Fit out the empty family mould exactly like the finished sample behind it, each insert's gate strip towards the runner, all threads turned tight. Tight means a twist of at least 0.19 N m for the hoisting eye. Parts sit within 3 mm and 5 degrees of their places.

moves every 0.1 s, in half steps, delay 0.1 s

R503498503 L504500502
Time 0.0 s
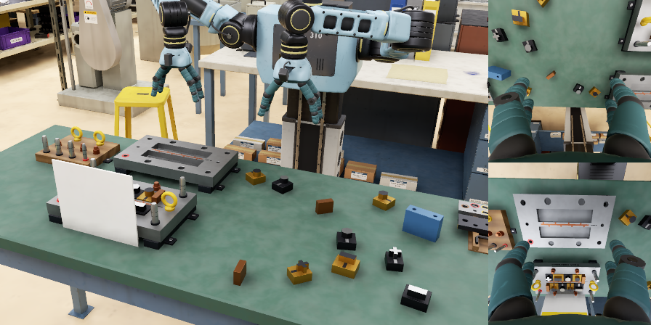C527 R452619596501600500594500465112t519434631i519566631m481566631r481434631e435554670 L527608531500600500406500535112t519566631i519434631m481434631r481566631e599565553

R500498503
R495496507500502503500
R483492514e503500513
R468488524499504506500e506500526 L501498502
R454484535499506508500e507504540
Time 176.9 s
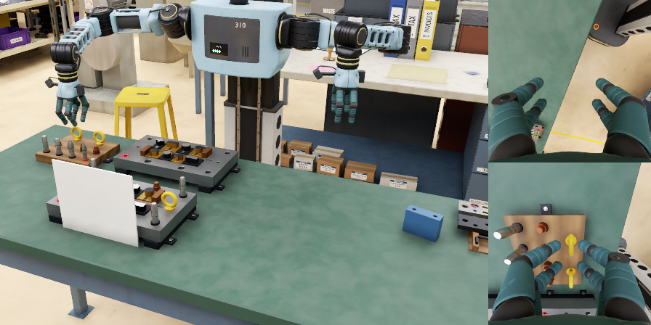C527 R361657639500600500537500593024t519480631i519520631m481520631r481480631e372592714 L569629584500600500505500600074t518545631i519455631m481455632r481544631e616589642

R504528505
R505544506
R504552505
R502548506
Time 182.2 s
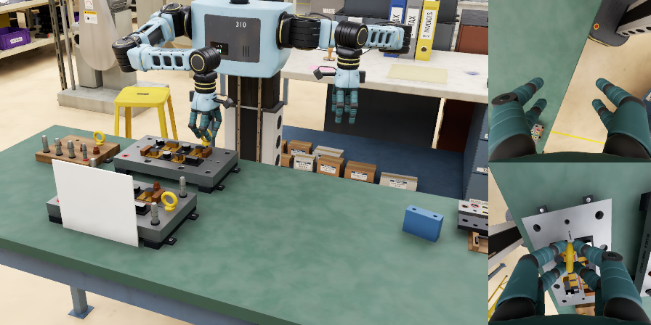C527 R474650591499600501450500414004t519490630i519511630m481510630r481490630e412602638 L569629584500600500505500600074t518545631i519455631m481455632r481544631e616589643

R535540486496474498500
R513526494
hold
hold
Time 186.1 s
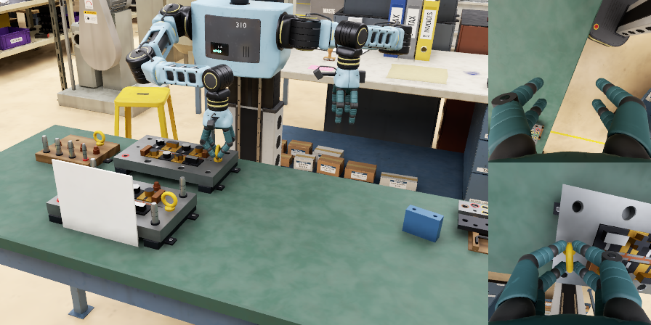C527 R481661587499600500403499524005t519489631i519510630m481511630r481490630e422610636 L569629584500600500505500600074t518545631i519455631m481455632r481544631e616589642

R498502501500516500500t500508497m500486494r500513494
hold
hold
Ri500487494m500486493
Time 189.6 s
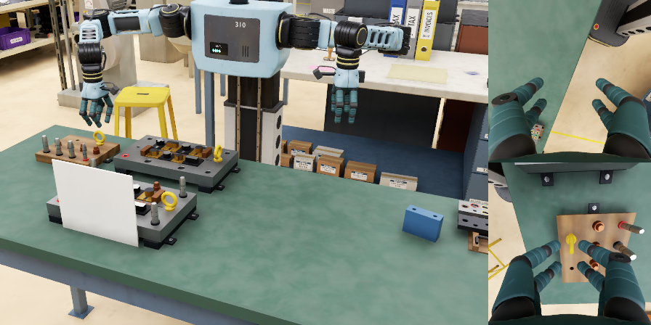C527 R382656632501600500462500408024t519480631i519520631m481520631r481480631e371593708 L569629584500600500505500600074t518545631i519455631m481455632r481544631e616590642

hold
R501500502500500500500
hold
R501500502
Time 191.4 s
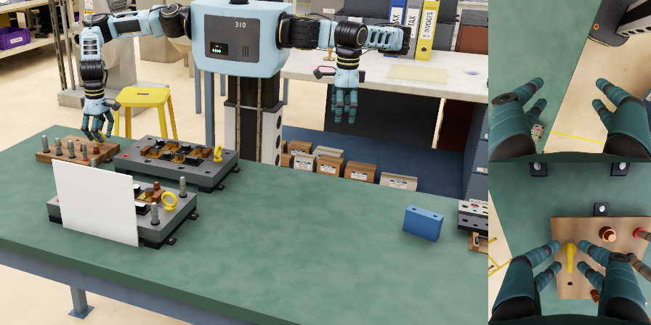C527 R382668631500600500463500407024t519480631i519520631m481520631r481480631e371597705 L569629584500600500505500600074t518545631i519455631m481455632r481544631e616590642

Ri500494500m500496500
Rt500504500i500496500m500496500r500504500
Rt500502500i500497500m500496500r500503500
Rm500496500
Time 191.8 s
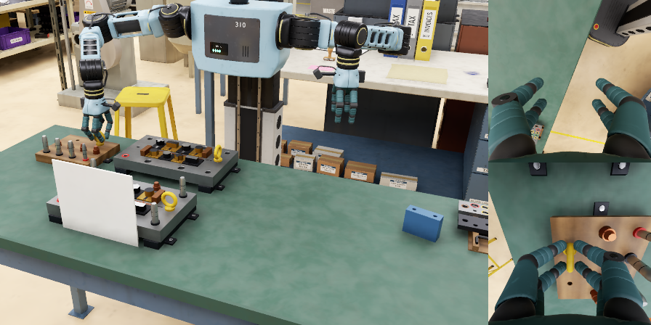C527 R382668631500600500463500407009t519488631i519513631m481515631r481488631e371597705 L569629584500600500505500600074t518545631i519455631m481455632r481544631e616590642

Rt500503499i500495498m500496498r500505498
Rt500510495i500484492m500485493r500516492
R501498502t500516491i500475486m500476487r500525486
R501496502t500514493i500478489m500479489r500521489
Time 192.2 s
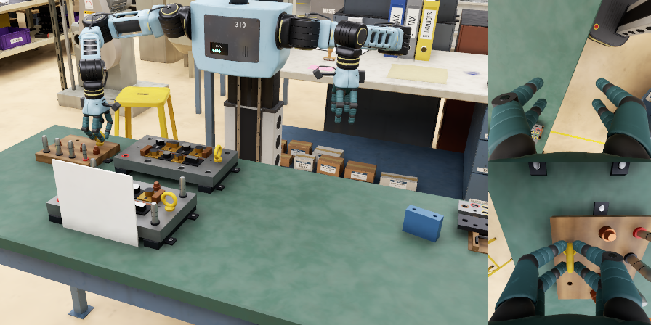C527 R382668631500600500463500407004t519490630i519511630m481512630r481490630e371597705 L569629584500600500505500600074t518545631i519455631m481455632r481544631e616590642

R501490502i500479489
R501472502i500477487m500478488r500521488
R507450499t500514493
R531426487r500522488
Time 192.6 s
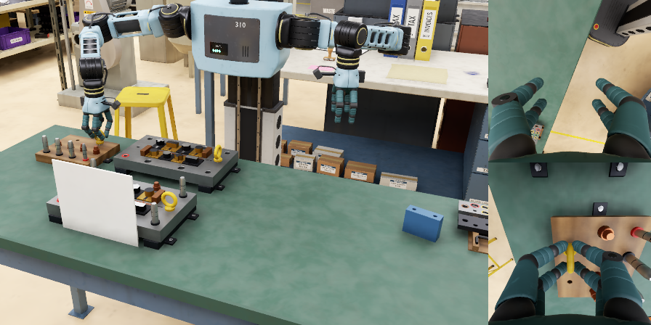C527 R382666631500600500463500407003t519491629i519511630m481511630r481491630e371596706 L569629584500600500505500600074t518545631i519455631m481455632r481544631e616590642

R563414469
R602426447
R631452433e506520391
R644480426
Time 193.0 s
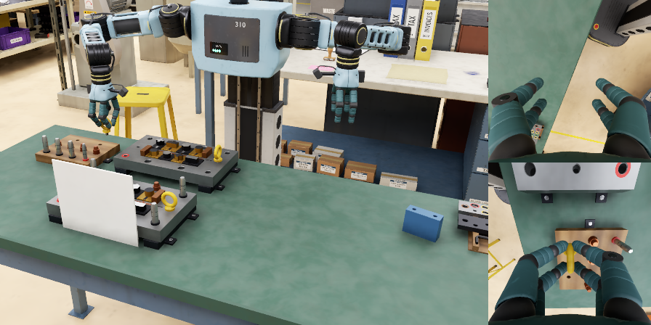C527 R393654626500600500463500407003t519491629i519511630m481511630r481491630e371596701 L569629584500600500505500600074t518545631i519455631m481455632r481544631e616590642

R640502428
R612518444
R579526464499500498500
R543522483
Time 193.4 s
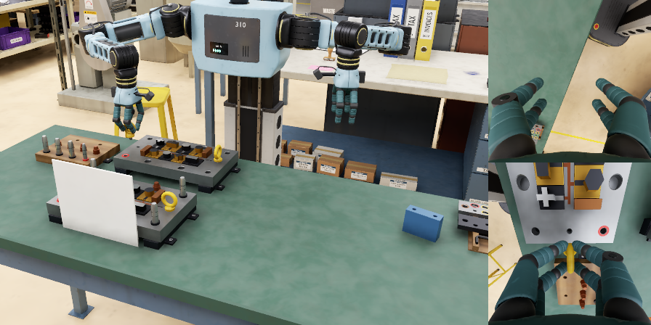C527 R413654615499600501463500407003t519491629i519511630m481511630r481491630e374601682 L569629584500600500505500600074t518545631i519455631m481455632r481544631e616590642

hold
hold
hold
hold
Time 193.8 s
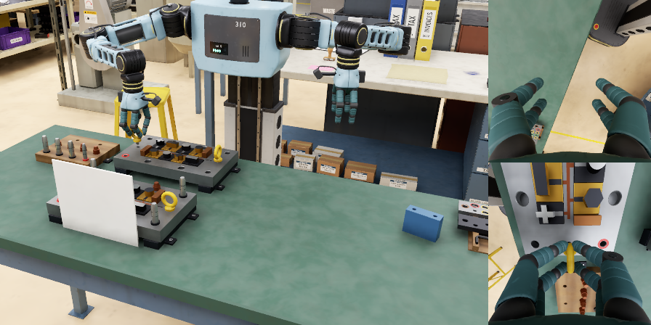C527 R417657613500600500463500407003t519491629i519511630m481511630r481491630e375603677 L569629584500600500505500600074t518545631i519455631m481455632r481544631e616590642

hold
R500502503
R501506504498502501500
R502510506497504503500
R502510506
R501508504
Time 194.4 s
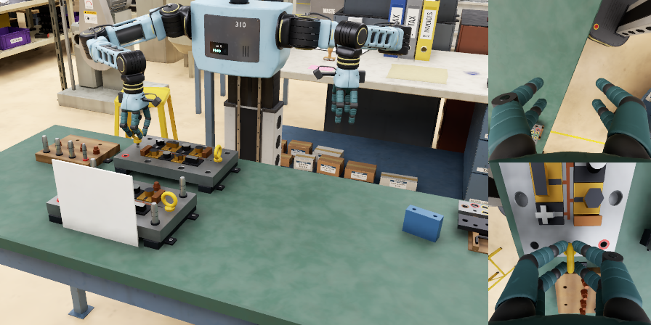C527 R417658613499600499462499408003t519491629i519511630m481511630r481491630e375603678 L569629584500600500505500600074t518545631i519455631m481455632r481544631e616590642

R500506503498500501500
R500506503
R500506503
R500508503
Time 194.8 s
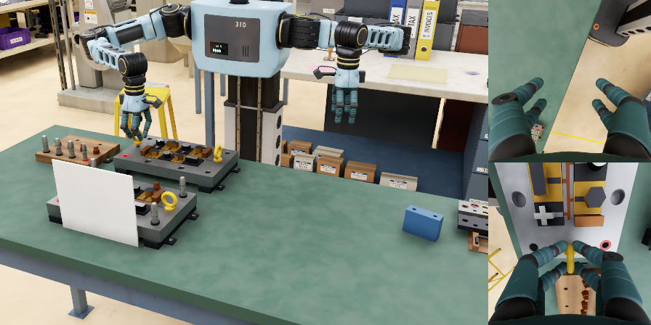C527 R417659613499600499461498408003t519491629i519511630m481511630r481491630e375604678 L569629584500600500505500600074t518545631i519455631m481455632r481544631e616590642

R498508501
R498508501
hold
hold
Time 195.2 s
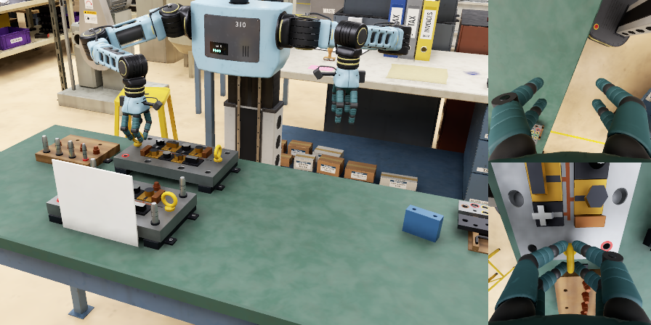C527 R417661613498600499462498408003t519491629i519510630m481511630r481491630e375604678 L569629584500600500505500600074t518545631i519455631m481455632r481544631e616590642

hold
R500502503500522500500 L488498502500492500500t500492500i500508500m500507500r500492500
R500502503499546498500 L473498502500480500500t500488500i500512500m500510500r500489500
R500502503499580498500 L446498503500460500500t500488500i500512500m500511500r500489500
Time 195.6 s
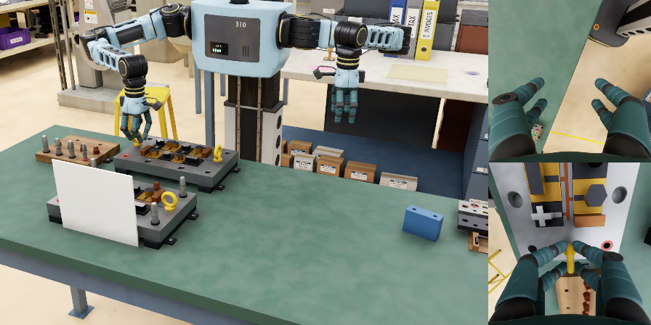C527 R417661613498600499457498410003t519491629i519510630m481511630r481491630e376604678 L568629584500600500503500600067t518542631i519458631m481458632r481542631e616589642

R500502503497608497500 L424500506500438500500t500495500i500510500m500510500r500495500
R500502503497628497500t499514494i500476487m500477488 L407500507500416500500t500495500i500505500m500505500r500495500
R500502503497638497500 L400498507500400500500t500499500i500501500m500501500r500499500
R500502503497640497500 L400498507500390500500t500493499i500509498m500509498r500489498
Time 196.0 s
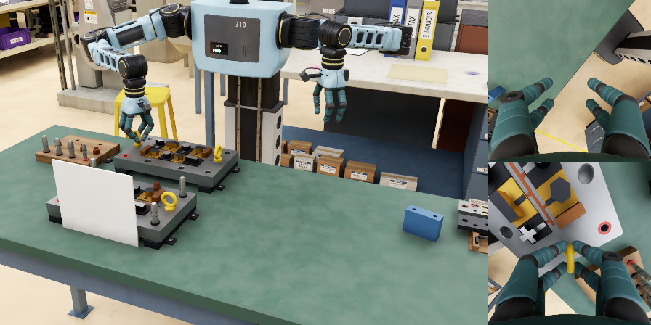C527 R417661613498600499415498448003t519491629i519510630m481511630r481491630e376605678 L557629584500600500469500595048t518532631i519468631m481468632r481533631e614588635

R500502503497640497500 L403498508498384501500t500498500i500502500m500502500r500497500
R500502503497642497500t500513494i500478488m500478489r500521489e501508502 L407500507498380501500t500494499i500509498m500510498r500491498
R501502504497642497500 L410498507498378501500t500501500i500498500m500498500r500502500
R501502504497642497500i500479489m500480489r500519490 L413498507498376501500
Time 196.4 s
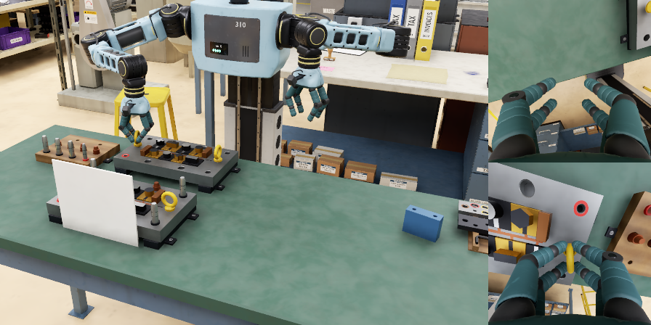C527 R417661613499600499402499522004t518490630i519510630m481511630r481491630e376607678 L541629585501600500418500558037t518527631i519474630m481474631r481527630e609586622

R501502504497640497500 L414498506498376501500i500496501r500504501e448486431
R501502504496640498500 L417500506498376501500
R501502504499640498500i500480489m500480490 L417498506498376501500
R501502504499642498500t500513494 L420498507500374500500
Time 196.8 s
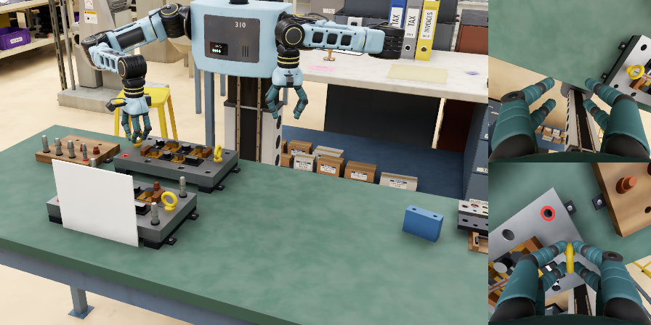C527 R417661613499600499445501584004t519490630i519510630m481511629r481491630e377609679 L528629585500600500400500493043t518529631i519470631m481470631r481530631e600584610

R503502503497642497500 L420498507500374500500
R503502503497642497500 L420500507500374500500
R504502505497640497500 L420500507498374501500e431484451
R503502503499640498500 L419500505498376501500
